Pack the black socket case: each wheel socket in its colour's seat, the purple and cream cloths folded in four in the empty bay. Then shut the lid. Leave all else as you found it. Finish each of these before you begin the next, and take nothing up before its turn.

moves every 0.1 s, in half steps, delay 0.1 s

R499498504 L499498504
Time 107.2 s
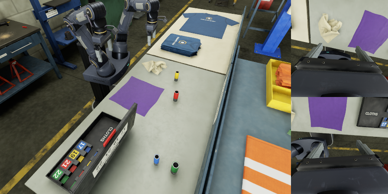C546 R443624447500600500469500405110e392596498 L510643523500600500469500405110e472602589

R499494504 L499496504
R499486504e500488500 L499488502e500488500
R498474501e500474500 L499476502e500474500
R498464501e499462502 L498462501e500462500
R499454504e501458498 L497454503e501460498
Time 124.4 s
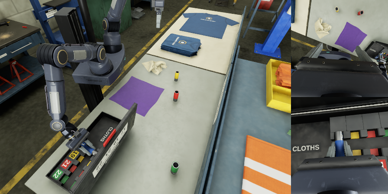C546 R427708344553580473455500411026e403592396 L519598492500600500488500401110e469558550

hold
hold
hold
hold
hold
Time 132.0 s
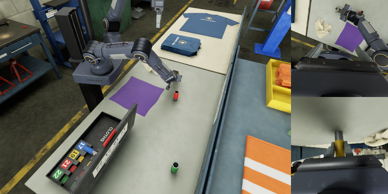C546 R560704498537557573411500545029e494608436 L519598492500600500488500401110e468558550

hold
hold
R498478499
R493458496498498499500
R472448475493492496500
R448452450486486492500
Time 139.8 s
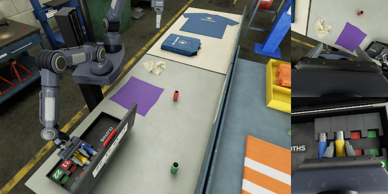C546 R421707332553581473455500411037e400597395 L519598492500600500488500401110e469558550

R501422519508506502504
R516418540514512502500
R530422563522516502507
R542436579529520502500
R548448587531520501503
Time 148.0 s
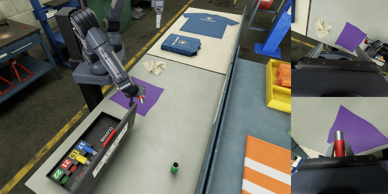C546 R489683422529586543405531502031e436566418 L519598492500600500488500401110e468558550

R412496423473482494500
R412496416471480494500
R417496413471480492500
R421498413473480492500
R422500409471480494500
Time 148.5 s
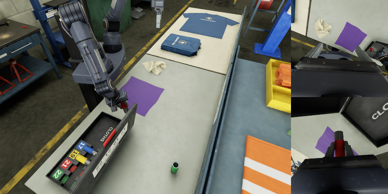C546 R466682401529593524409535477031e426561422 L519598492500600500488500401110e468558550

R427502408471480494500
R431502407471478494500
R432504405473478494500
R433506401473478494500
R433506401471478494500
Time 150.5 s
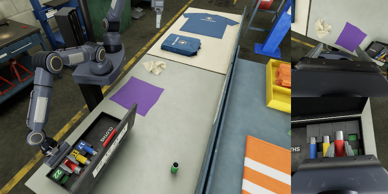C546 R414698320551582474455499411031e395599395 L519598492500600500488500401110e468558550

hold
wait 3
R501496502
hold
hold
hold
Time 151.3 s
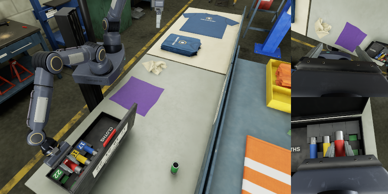C546 R414698320551582474455500411031e395599395 L519598492500600500488500401110e468558550

R501502502498500493500
R502508501495500488500
R502510499493500488500
R501508498493500488500
R500512500
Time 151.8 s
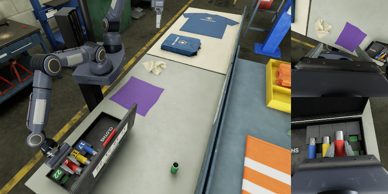C546 R415700320557577471455500411031e392602395 L519598492500600500488500401110e469558550

R497516503
R496514505
R493508504
R493508504501500502500
R497512503502500507500
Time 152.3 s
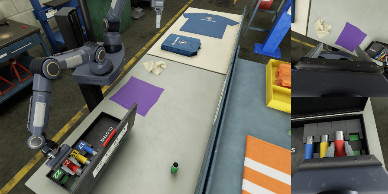C546 R414704320558576471455500411031e389606394 L519598492500600500488500401110e468558550

R501514502504500509500
R501514502505500510510
R502506501504500507508
hold
R499498502
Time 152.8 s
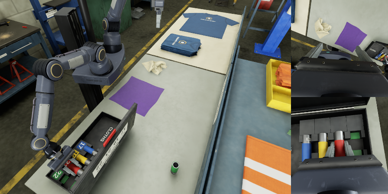C546 R415707320552581474455500411032e393607393 L519598492500600500488500401110e468558550

hold
hold
hold
hold
hold
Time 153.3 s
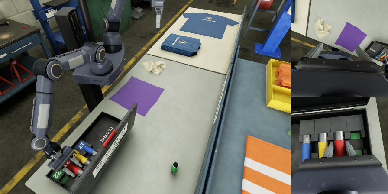C546 R415707320552581473455500411039e393607393 L519598492500600500488500401110e468558550

R497478503
R494456505
R494432505
R499416504501502498504
R506400502499504498500
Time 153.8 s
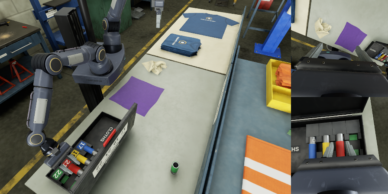C546 R414697320552581473455500411039e393601395 L519598492500600500488500401110e469558550

R514392502501504498507
R523384500501506498500
R529388500501508498504
R537390500502508499500
R544396500503508497503
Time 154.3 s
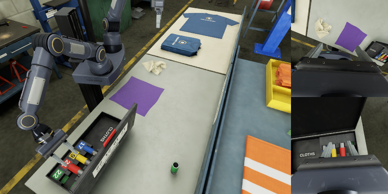C546 R419669320552580470449501414048e399583403 L519598492500600500488500401110e469558550

R553400497504512495500
R562402495506514495500
R570410495506514495500
R576418495506516495505
R585428493506520495500
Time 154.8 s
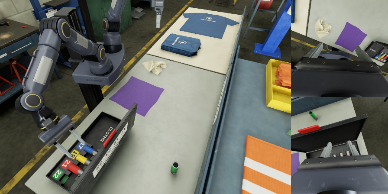C546 R436644318551580468440507420056e409571411 L519598492500600500488500401110e469558550

R592436491507522496503
R596452490507524496500
R601466490506526495503
R607484489503528497500
R607500491502528499503
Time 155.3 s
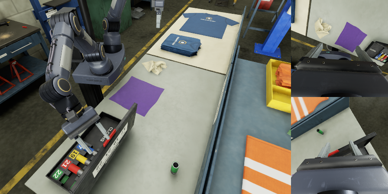C546 R462631315547580462425513436062e419568413 L519598492500600500488500401110e468558550

R606518495501530498500
R603534496498530499500
R591548501496528501500
R588556507491526502504
R584562512489526503500
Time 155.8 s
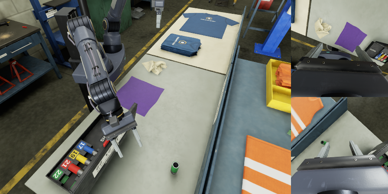C546 R489640314535579450411513457069e434571412 L519598492500600500488500401110e468558550

R581566515486524504500
R578570518484522504500
R574572524482520503500
R571572529482520503500
R568570532481518501500
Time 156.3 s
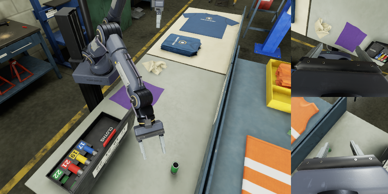C546 R510659318521573435403505475069e460579417 L519598492500600500488500401110e468558550

R565568533481518501500
R565568533480518503500
R565570533481516501500
R556568529484514499500
R539558517487512501500
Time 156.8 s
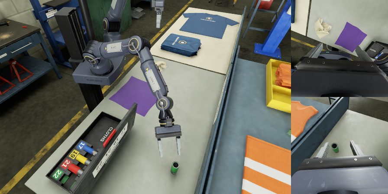C546 R528678326509561421401500489069e490602433 L519598492500600500488500401110e468558550

R521542508492510500500
R507522504
R499506502
hold
hold
hold
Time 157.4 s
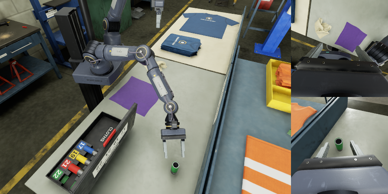C546 R533686328505557418400500494069e497618438 L519598492500600500488500401110e468558550

hold
hold
R496494501
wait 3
R501512498500500500497
R502528492500500500491
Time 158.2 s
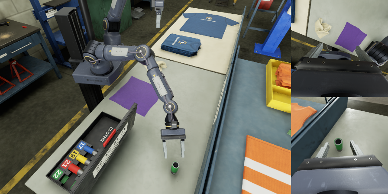C546 R533686328505557418400500494069e497617438 L519598492500600500488500401110e468558550

R503546484
R504554480500500500485
R501552482
R501540484500500500495
R499532487
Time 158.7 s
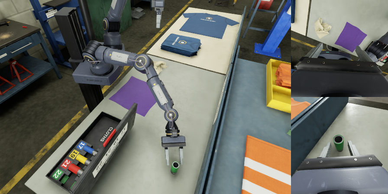C546 R534698323504558418400500495054e496629432 L519598492500600500488500401110e468558550

R501526490
R499514496
hold
hold
R499496502498500499460
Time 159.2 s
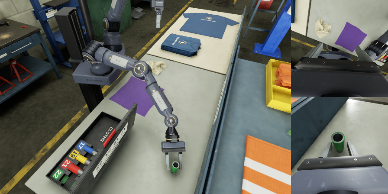C546 R534704321504558418400500495049e494636428 L519598492500600500488500401110e468558550

R498498501498500499460
R497498503500500500460
hold
R499496502500500500460
R498496501500500500490
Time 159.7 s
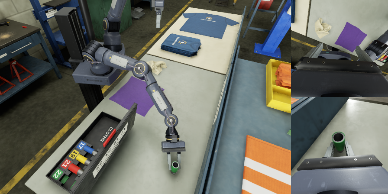C546 R534704321504557418400500495033e494636429 L519598492500600500488500401110e468558550

R498496501500500500490
R498496501500500500490
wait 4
R498476501
R494454500501502498500
R483430495503510488500
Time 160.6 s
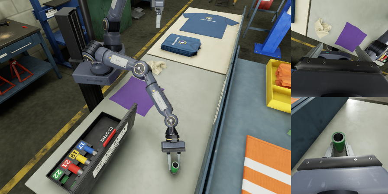C546 R534703320504558418400499495033e494634428 L519598492500600500488500401110e468558550

R466416488509518482500
R449410481512524479500
R436408475513526477500
R428412475511528476500
R428414477511528476500
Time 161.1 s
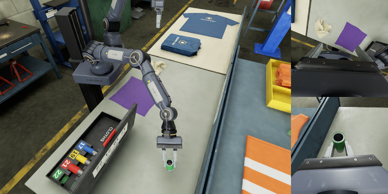C546 R524683316501564423402515511033e490614425 L519598492500600500488500401110e468558550

R425414480511528476500
R422418482513526477500
R416420482514528475500
R418426482512528474500
R415428484511528476500
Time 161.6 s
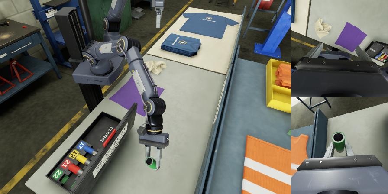C546 R504662310497573432413532538033e477595420 L519598492500600500488500401110e468558550

R416434488511526476500
R412434489510528474500
R413440491509528476500
R412446493509526476500
R412450493510526474500
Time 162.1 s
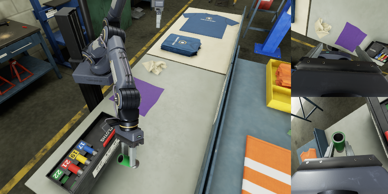C546 R482645306499580440435545562033e462582416 L519598492500600500488500401110e468558550

R408452494510528474500
R409458497510526474500
R407464498510526474500
R408472501510524474500
R408480501508526471500
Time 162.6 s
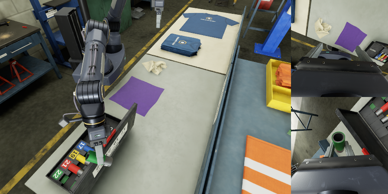C546 R458635304505585448464550579033e447575413 L519598492500600500488500401110e468558550

R408488502508526471500
R409498505508524471500
R410508507508524471500
R412522508509524469500
R414536509509522469500
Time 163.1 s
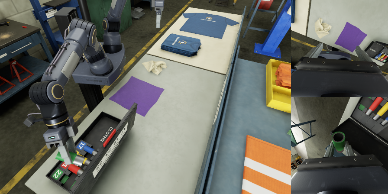C546 R435634304517586453496549587033e434573410 L519598492500600500488500401110e468558550

R421556508509520469500
R429570509508520471500
R439586509510518474500
R452592509507516477500
R464600508506514481500
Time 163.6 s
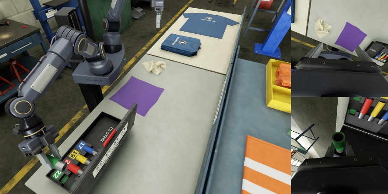C546 R415650306532584456525538589033e423579403 L519598492500600500488500401110e468558550

R471606508505512483500
R479608507506508485500
R484604504505508489500
R491600504503508490500
R493592504502506492500
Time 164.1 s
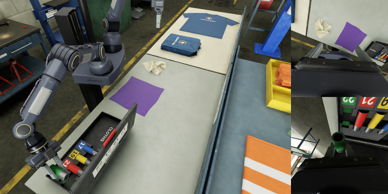C546 R409679307540581457539528588033e415593394 L519598492500600500488500401110e469558550

R494574505502504494500
R497550503501502496500
R499522504
R497504503
hold
